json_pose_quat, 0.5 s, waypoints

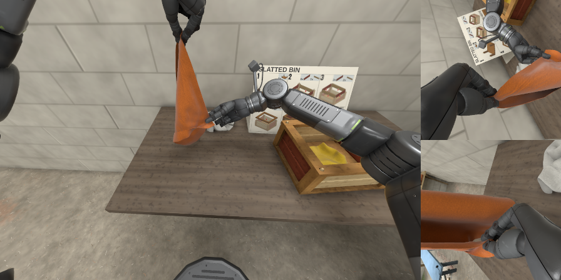R 540 34 187, -60 78 -16, 72 45 -52, 0, tips 14 39 125, 23 48 125, 6 49 126, -10 43 56, -22 42 51. L 557 91 407, 56 29 -78, -22 96 20, 0, tips 15 -43 125, 24 -50 126, 4 -47 125, -10 -43 56, -22 -42 51. Base. Head 3 35. Camera 164 4 467, 71 4 -71, 5 -100 -1
{"right": {"position": [0.540, 0.034, 0.187], "rotation": [0.637, -0.512, -0.565, -0.115], "gripper": 0.000, "thumb": [0.014, 0.039, 0.125], "index": [0.023, 0.048, 0.125], "middle": [0.006, 0.049, 0.126], "ring": [-0.010, 0.043, 0.056], "little": [-0.022, 0.042, 0.051]}, "left": {"position": [0.557, 0.091, 0.407], "rotation": [0.305, -0.073, 0.941, 0.130], "gripper": 0.000, "thumb": [0.015, -0.043, 0.125], "index": [0.024, -0.050, 0.126], "middle": [0.004, -0.047, 0.125], "ring": [-0.010, -0.043, 0.056], "little": [-0.022, -0.042, 0.051]}, "base": [0.000, 0.000, 0.000], "head": [0.050, 0.618]}

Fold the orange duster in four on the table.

{"right": {"thumb": [0.017, 0.062, 0.115], "index": [0.020, 0.038, 0.121], "middle": [0.005, 0.038, 0.120], "ring": [-0.011, 0.044, 0.056]}, "left": {"rotation": [0.306, -0.073, 0.940, 0.130], "thumb": [0.017, -0.067, 0.116], "index": [0.020, -0.038, 0.121], "middle": [0.005, -0.037, 0.119], "little": [-0.021, -0.041, 0.052]}, "head": [0.052, 0.617]}
